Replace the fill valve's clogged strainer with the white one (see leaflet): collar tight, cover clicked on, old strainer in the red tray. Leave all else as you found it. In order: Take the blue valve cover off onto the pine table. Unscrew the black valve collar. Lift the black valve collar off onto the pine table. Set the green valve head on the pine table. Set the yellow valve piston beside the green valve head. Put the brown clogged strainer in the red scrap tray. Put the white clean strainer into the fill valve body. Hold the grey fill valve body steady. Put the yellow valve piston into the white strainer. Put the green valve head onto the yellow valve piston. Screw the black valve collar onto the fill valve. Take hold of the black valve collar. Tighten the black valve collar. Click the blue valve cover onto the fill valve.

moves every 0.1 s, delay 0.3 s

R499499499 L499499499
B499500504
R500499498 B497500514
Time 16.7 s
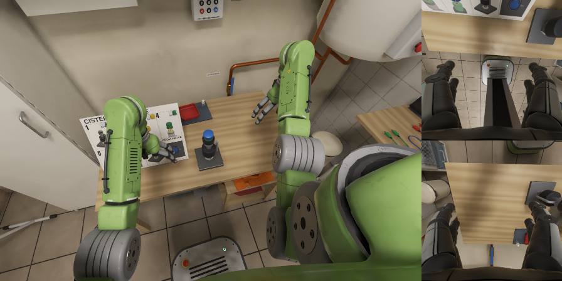C556 R563638374500600500404500473126t518426647i518574647m482574647r482426647e550594301 L447644325500600500596500528126t518574647i518426647m482426647r482574647e447609252

L500500498 B495500528
B492499542
B490499553
B488499562
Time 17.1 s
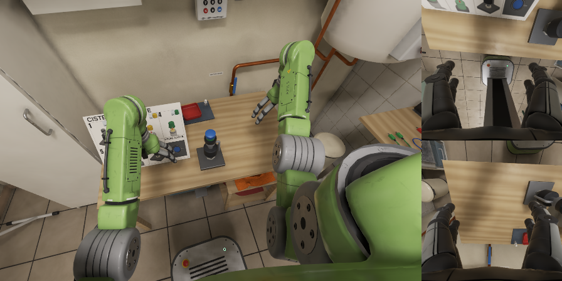C556 R563638374500600500404500473126t518426647i518574647m482574647r482426647e550594300 L447644325500600500596500528126t518574647i518426647m482426647r482574647e447609253

B487499570
B486498574
B486498575
B486499572
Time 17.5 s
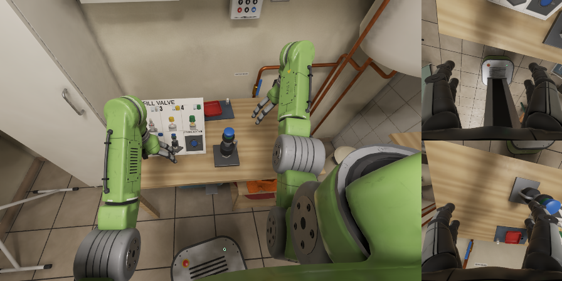C556 R563638374500600500404500473126t518426647i518574647m482574647r482426647e550594300 L447644325500600500596500528126t518574647i518426647m482426647r482574647e447609252

B487499568
B489499560
B491499550
B493499539
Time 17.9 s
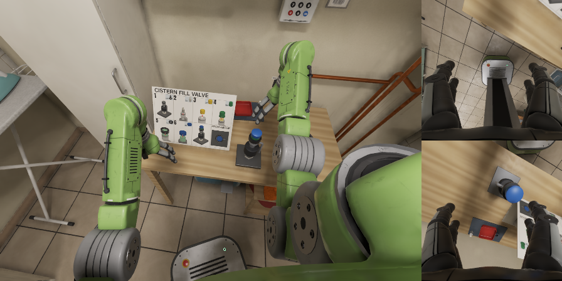C556 R563638374500600500404500473126t518426647i518574647m482574647r482426647e552594300 L447644325500600500596500528126t518574647i518426647m482426647r482574647e447609255

B495500526
B498500511
hold
hold
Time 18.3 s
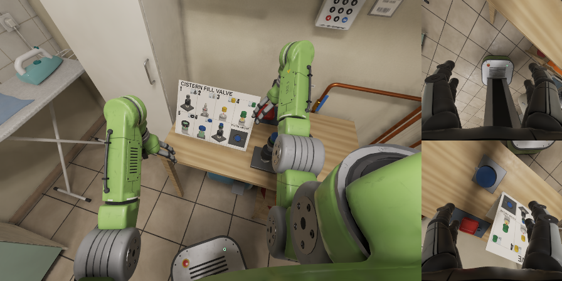C556 R563638374500600500404500473126t518426647i518574647m482574647r482426647e551594301 L447644325500600500596500528126t518574647i518426647m482426647r482574647e447609254

hold
hold
hold
R503497493500509500500t500505500i500495500m500495500r500505500
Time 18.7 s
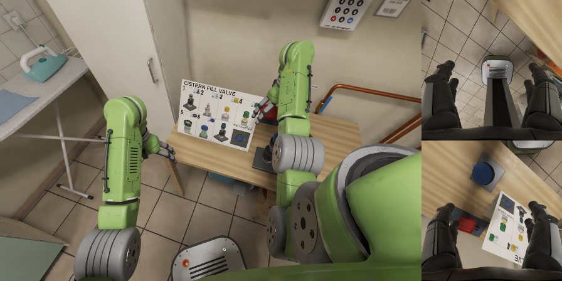C556 R563638374500600500404500473126t518426647i518574647m482574647r482426647e550594300 L447644325500600500596500528126t518574647i518426647m482426647r482574647e447609252

R507496488500519500500t500510500i500490500m500490500r500510500
R511498482500532500500t500512500i500489500m500489500r500511500
R514502478500543500500t500510500i500489500m500489500r500511500
R515506477500548500500t500507500i500489500m500489500r500511500
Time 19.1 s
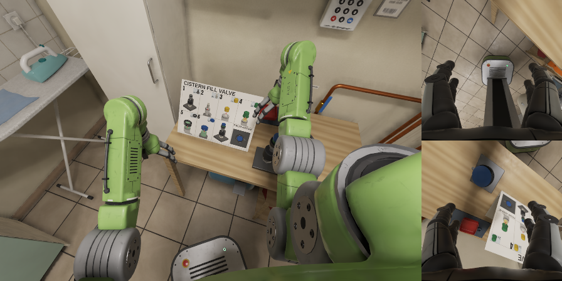C556 R564637372500600500402500482126t518429647i518571647m482571647r482429647e550595300 L447644325500600500596500528126t518574647i518426647m482426647r482574647e447609252

R514509478500547500500t500505500i500489500m500489500r500511500
R511510482499538500500t500505500i500496500m500496500r500504500
R508509487499527500500t500506500i500496500m500496500r500504500
R505507492499517500500t500499500i500494500m500494500r500506500
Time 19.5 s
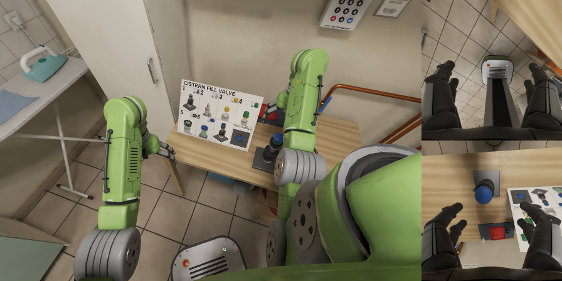C556 R570639364500600501410499544099t518442647i518557647m482557647r482443647e551600294 L447644325500600500596500528126t518574647i518426647m482426647r482574647e447609253

R502505495500510500500t500512501i500474498m500474498r500526498
R500502498500505500500t500501500i500500499m500500499r500500499
R500502498500503500500t500509500i500493500m500493500r500507500
Rt500497499i500513500m500513500r500487500
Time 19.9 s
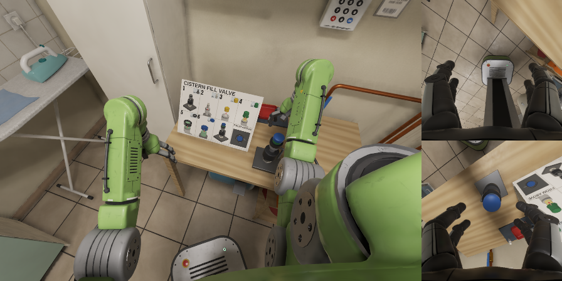C556 R573643359500600500432500573088t518446647i518550647m482550647r482450647e552606290 L447644325500600500596500528126t518574647i518426647m482426647r482574647e447609253

R500500498500501500500
hold
R499499499
hold
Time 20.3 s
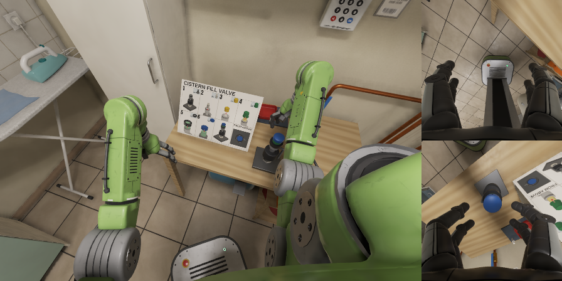C556 R574644359500600500435500576081t518450647i518547647m482547647r482453647e552607290 L447644325500600500596500528126t518574647i518426647m482426647r482574647e447609253

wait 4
R499498498
hold
R499499498
hold
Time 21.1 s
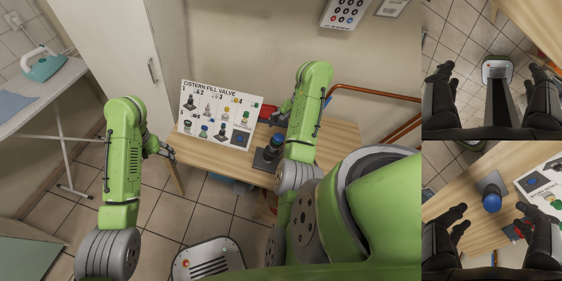C556 R573643359500600500435500576086t518449647i518551646m482551646r482449646e552607290 L447644325500600500596500528126t518574647i518426647m482426647r482574647e447609253

hold
R498508498t500508500i500494500m500494500r500506500
R497516498t500513500i500488500m500488500r500512500e498509497
R498520498t500513500i500488500m500488500r500512500e498509496
R499519498t500507500i500488500m500488500r500512500e499509496
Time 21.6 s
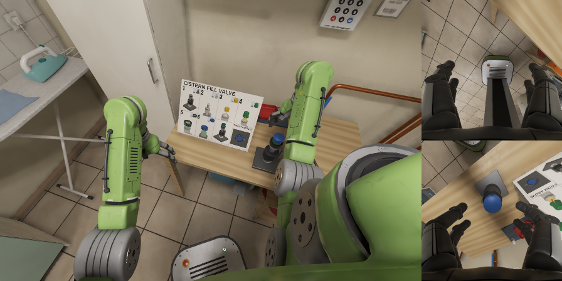C556 R573645359500600500436500576084t518450647i518550646m482550646r482450646e552608289 L447644325500600500596500528126t518574647i518426647m482426647r482574647e447609253

R499516498t500505500i500488500m500488500r500512500e499511498 Le500499501
R499511499t500508500i500488500m500488500r500512500
R499507499t500512500i500488500m500488500r500512500
R499504499t500512500i500488500m500488500r500512500
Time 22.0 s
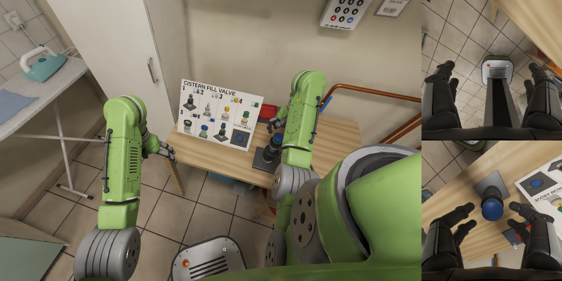C556 R573652358500600500435500576057t518463647i518535647m482535647r482465647e551611288 L447643325500600500596500528126t518574647i518426647m482426647r482574647e447608253

R499502499t500513500i500490500m500490500r500510500
Rt500504498i500494498m500493498r500506498
Rt500508496i500486494m500485494r500515494
Rt500512494i500480491m500478491r500522491
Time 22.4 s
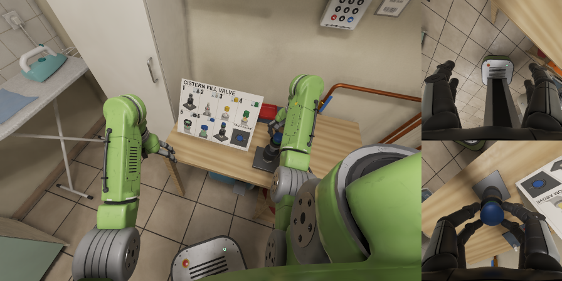C556 R572655358500600500435500576030t518477647i518522647m482524647r482476647e551613288 L447643325500600500596500528126t518574647i518426647m482426647r482574647e447608253

Rt500511496i500483494m500481493r500520493
hold
R500497498
R500492498
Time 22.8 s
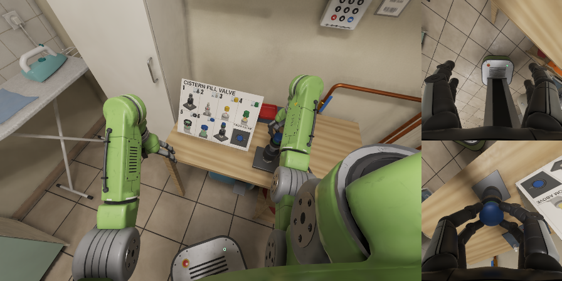C556 R572655358500600500435500576025t519479645i518520645m482521646r482478646e551613287 L447643325500600500596500528126t518574647i518426647m482426647r482574647e447608252

R501485498i500483493m500481493r500520492
R508480498500504500500i500484494m500482494r500519493
R518482499500509500500t499509497
R533492500500516500500e513489507
R546505501500522500500
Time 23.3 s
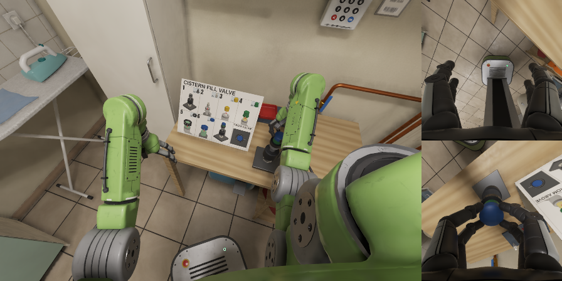C556 R573651358500600500436500577025t519479645i518520645m482521646r482478646e552610288 L447643325500600500596500528126t518574647i518426647m482426647r482574647e447608252

R549520501500527500500t500510497i500483494m500481493r500520493
R545533501500531499500t500512496i500480492m500478491r500523491
R537542500501533499500t500514495i500477491m500475490r500526489
R530548499501534499500t499515494i500476490m500474489r500527488
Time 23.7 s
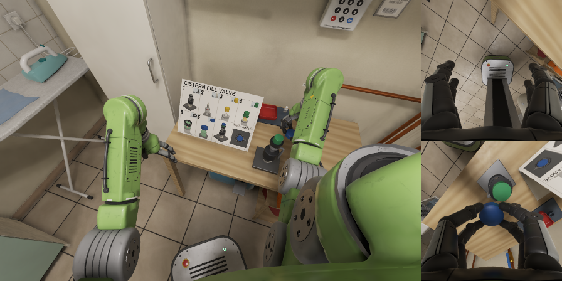C556 R586650359499600500454500589025t519479645i518520645m482522646r482478646e557608291 L447644325500600500596500528126t518574647i518426647m482426647r482574647e447609253

R522552499501534499500
R517555499501533499500
R511556499501530499500
R507555499502527499500
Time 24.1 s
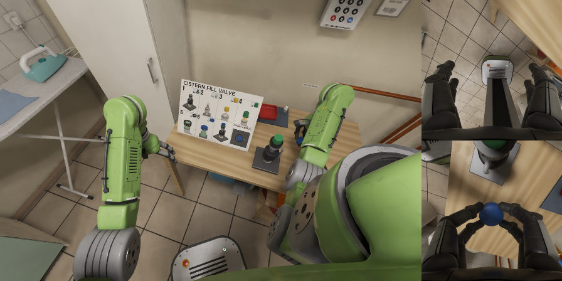C556 R604670359499600499507501600024t519479645i518519645m482521645r482478646e565621295 L447644325500600500596500528126t518574647i518426647m482426647r482574647e446609252

R503548499502521498500
R501538499501515499500
R499527499501508499500
R499520499
